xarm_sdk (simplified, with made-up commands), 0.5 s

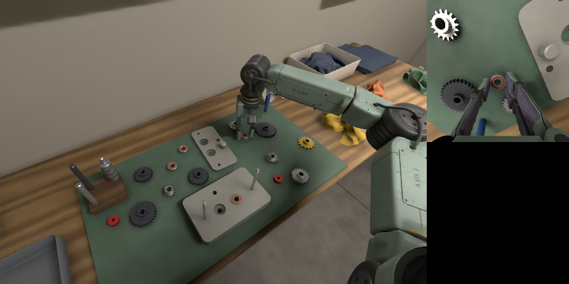R 741 -165 874, 0 0 -100, 59 81 0, 30. Base. Camera 369 227 1421, 54 -37 -75, -55 -83 1
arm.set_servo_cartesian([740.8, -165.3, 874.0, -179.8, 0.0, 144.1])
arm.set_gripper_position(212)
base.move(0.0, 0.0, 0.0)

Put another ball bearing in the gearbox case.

arm.set_servo_cartesian([712.7, -127.7, 906.4, -179.8, 0.1, 136.0])
arm.set_gripper_position(141)
base.move(-0.2, -0.2, 0.0)
